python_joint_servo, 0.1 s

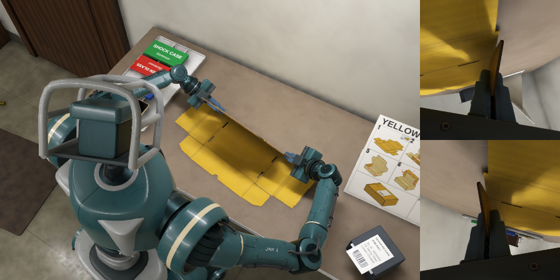R joints 43 39 -52 67 113 -57 -113, 554 -164 44, 20 81 -56, -88 -10 -46, 2. L joints 40 34 -44 66 104 -61 -110, 558 143 44, 19 -81 -55, 88 -10 46, 2. Torso joints 382. Base. Camera -171 -498 1366, 38 37 -84, 65 -76 -4
right.servo_j([0.751, 0.681, -0.914, 1.171, 1.965, -1.001, -1.973])
right.gripper.move(0.002)
left.servo_j([0.696, 0.589, -0.766, 1.159, 1.817, -1.067, -1.923])
left.gripper.move(0.002)
torso.move(0.382)
base.move(0.000, 0.000, 0.000)

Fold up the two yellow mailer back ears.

right.servo_j([0.698, 0.710, -0.891, 1.221, 2.006, -0.915, -1.779])
right.gripper.move(0.000)
left.servo_j([0.645, 0.617, -0.753, 1.210, 1.857, -0.976, -1.719])
left.gripper.move(0.000)
